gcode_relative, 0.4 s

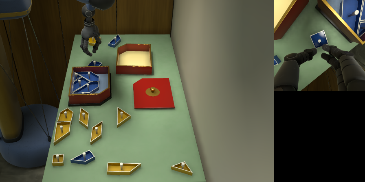R 482 -189 907, 0 0 -100, -88 -47 0, 13, tips 0 -19 176, 15 18 178, -15 17 178. Base. Camera 349 -1903 1955, 19 76 -62, 97 -23 2

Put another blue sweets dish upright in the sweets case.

G91 G1 X9.0 Y-10.1 Z-42.9 A0.0 B0.0 C0.0 S13.8
